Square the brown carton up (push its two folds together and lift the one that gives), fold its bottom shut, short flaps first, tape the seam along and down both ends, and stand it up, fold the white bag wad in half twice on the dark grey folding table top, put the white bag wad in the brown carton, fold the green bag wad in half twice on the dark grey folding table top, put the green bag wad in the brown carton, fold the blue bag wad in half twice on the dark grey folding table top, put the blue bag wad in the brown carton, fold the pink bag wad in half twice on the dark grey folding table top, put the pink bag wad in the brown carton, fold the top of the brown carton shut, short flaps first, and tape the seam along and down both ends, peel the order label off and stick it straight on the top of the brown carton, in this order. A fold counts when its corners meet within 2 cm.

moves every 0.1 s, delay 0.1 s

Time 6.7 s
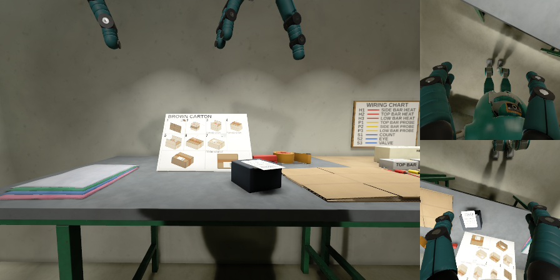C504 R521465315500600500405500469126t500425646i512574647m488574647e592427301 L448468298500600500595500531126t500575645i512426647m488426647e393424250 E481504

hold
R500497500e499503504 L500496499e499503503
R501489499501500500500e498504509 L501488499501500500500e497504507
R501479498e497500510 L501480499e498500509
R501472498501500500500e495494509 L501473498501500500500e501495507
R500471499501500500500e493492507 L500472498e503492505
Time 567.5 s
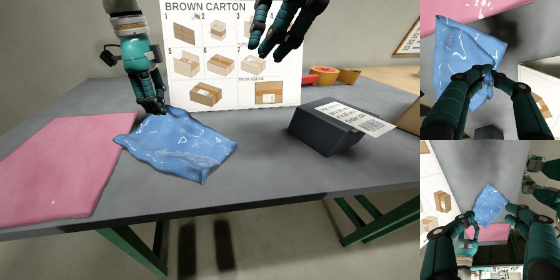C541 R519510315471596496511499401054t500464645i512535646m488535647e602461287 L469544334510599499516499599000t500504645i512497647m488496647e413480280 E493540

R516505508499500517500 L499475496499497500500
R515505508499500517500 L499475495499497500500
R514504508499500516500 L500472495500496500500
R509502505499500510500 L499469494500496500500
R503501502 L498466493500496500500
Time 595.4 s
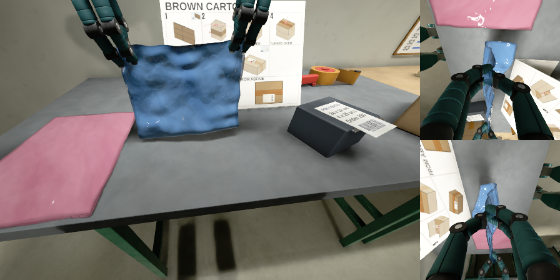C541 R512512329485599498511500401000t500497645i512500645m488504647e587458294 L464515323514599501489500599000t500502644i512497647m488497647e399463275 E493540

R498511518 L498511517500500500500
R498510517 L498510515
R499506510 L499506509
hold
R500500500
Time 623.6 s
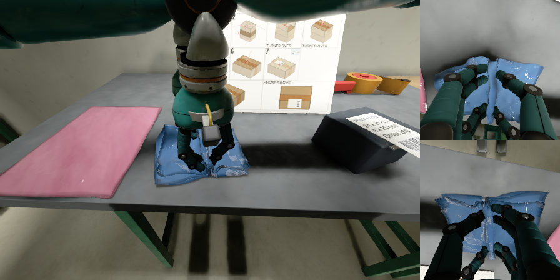C541 R496556299499600500401499483006t500486646i512509647m488510647e572486296 L493555324500600500599500517012t500520645i512490646m488490646e433496280 E493540

R502504500m500494499 L500505500t500501500i500504500m500504500
Rt500506497i500495498m500495498 Li500504500m500504500
Rt500516493i500487495m500488495 L500504500t500501501i500504501m500504501
Rt500525487i500480491m500482490 Lt500501501i500504501m500504501
Rt500527485i500479490m500480489 Li500505500m500504500
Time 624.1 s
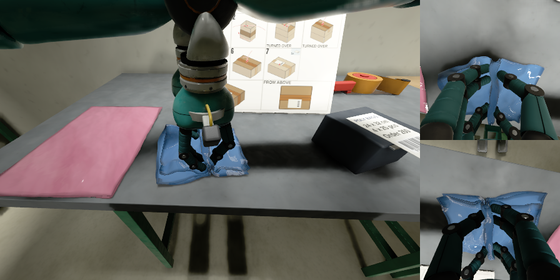C541 R497556299499600500401499483003t500487646i512507646m488507647e572486296 L493555324500600500599500517009t500521645i512494646m488495646e433496280 E493540

R501504500 Lt500495499i500504499m500503499
Lt500484495i500511495m500510495
R501504500 Lt500475489i500517490m500517490
Lt500474488i500519489m500518490
L499505500
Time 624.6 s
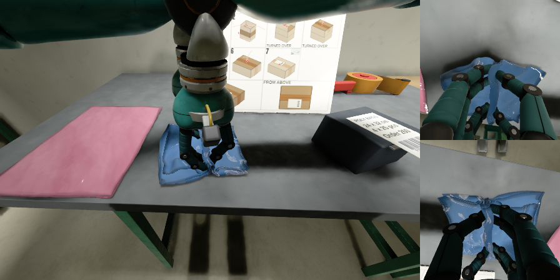C541 R497557299499600500401499483000t500488645i512505646m488506646e571486296 L493555324500600500599500517001t500518645i512500646m488500645e433496280 E493540

hold
R501505499
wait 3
R501498499 L499498500
R501491499 L499492500
R501486500 L500486501
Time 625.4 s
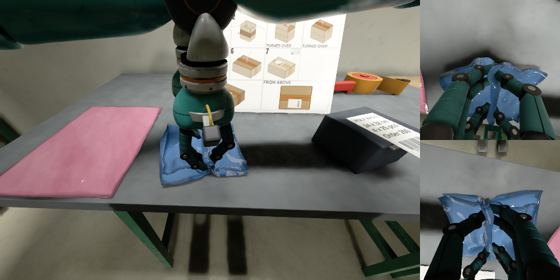C541 R497557299499600500401499483000t500488645i512505646m488506646e572486296 L493555324500600500599500516000t500516644i512501645m488502645e433496280 E493540

R502483500501500499500 L501483501500500499500
R504480500501500497500 L504480501501500497500
R506477500500500494500 L506477502501500495500
R507475500501500493500 L507476502501500494500
R508475500501500493500 L508476502501500493500
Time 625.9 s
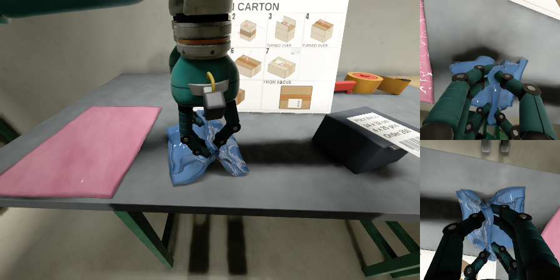C541 R499546300504600501402504483000t500488645i512505646m488506646e571479297 L495545324504600501599496516000t500515644i512501645m488501645e431493281 E493540

R509476501501500493500 L509476502501499493500
R510477501501500493500 L510477503501499492500
R511482501501500490500 L511482503502500490500
R511488502501501488500 L511488503502500488500
R510492502502501487500e484482503 L511492503502500487500e491505497
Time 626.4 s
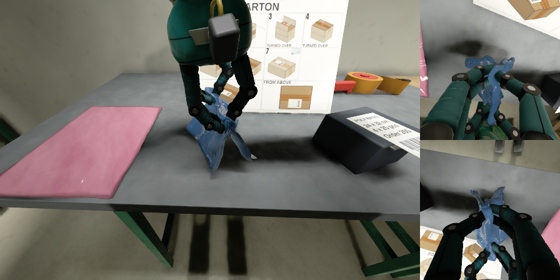C541 R504533300518598504403519483000t500488645i512505646m488506646e569470299 L500532325518598503597481516000t500515644i512501645m488501645e429491281 E493540

R511493501502500487500e484475502 L512493503502500487500
R513493502502500487500e484474501 L513493503503499487500
R512494501502500488500e485477500 L512494503502499487500
R508496500501500492500e489487499 L507497502501500492500
hold
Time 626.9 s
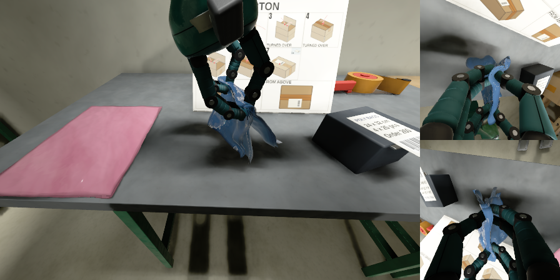C541 R511529302540591507410541485000t500488645i512505646m488506646e561458299 L507528326541591507590459515000t500515644i512501645m488501645e425494279 E493540

R501501500
hold
L500501501
hold
hold
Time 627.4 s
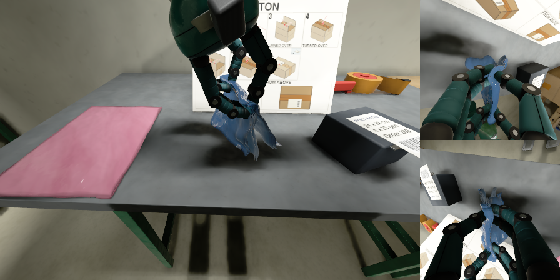C541 R512528302543590507411544485000t500488645i512505646m488505646e560457299 L508527326543590507589456515000t500515644i512501645m488501645e425495279 E493540

hold
hold
hold
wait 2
R499504499501500494500e485495500 L500504501501499494500
R499507499502500488500e470491498 L500507501502499488500
